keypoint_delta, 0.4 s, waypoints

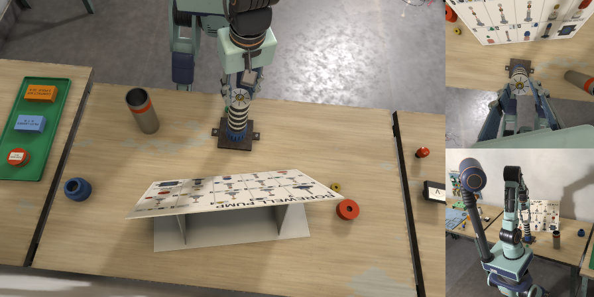R 47 569 386, 0 100 1, -96 0 -28, 47. Base. Camera 784, 1 92 40, 100 -1 0

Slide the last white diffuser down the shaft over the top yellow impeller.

R500500500515500505485500495 B500500500
